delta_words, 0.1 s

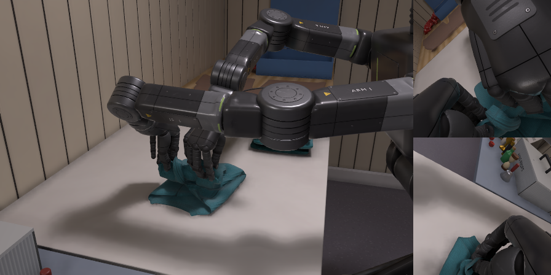R 5 405 775, 2 100 4, -58 5 -81, 0, tips 15 42 124, 21 52 126, 6 53 125, -13 47 122, -28 49 109. L -94 406 830, 2 100 4, -41 5 -91, 0, tips 16 -37 125, 22 -53 127, 3 -50 127, -12 -47 122, -28 -49 109. Base. Camera 479, 0 38 93, 100 1 0

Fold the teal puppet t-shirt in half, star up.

R left 5 down 13 near 8 tipaway 0t507544472i497474486m499488494r500499500l500500500 L left 5 down 15 near 7 tipaway 0t506453471i496530484m503516491r500500500l500500500
